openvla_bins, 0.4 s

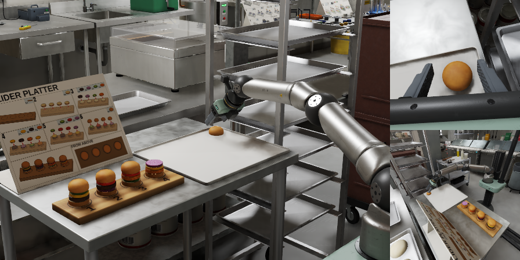R 79 -37 2174, -41 50 76, 81 -19 56, 66. Camera 725, 0 -95 -32

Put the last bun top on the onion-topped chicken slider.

129 148 136 128 128 128 154
